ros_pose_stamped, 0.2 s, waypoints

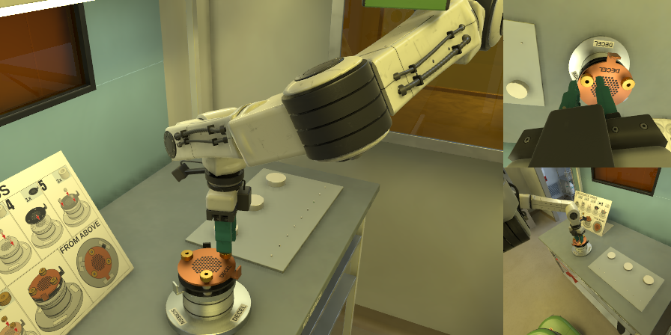R 685 134 149, 0 0 -100, -16 99 0, 28. Base. Camera 397 835 688, 28 -85 -45, -95 -32 0
pose: {position: {x: 0.6845, y: 0.1338, z: 0.1494}, orientation: {x: -0.082, y: 0.997, z: 0.002, w: 0.001}}
gripper: {position: 0.0284}
base: {forward: 0.0000, left: 0.0000, turn_left: 0.000}

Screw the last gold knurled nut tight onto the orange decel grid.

pose: {position: {x: 0.6734, y: 0.1170, z: 0.1876}, orientation: {x: -0.082, y: 0.997, z: 0.000, w: 0.000}}
gripper: {position: 0.0684}
base: {forward: 0.0001, left: -0.0001, turn_left: 0.000}
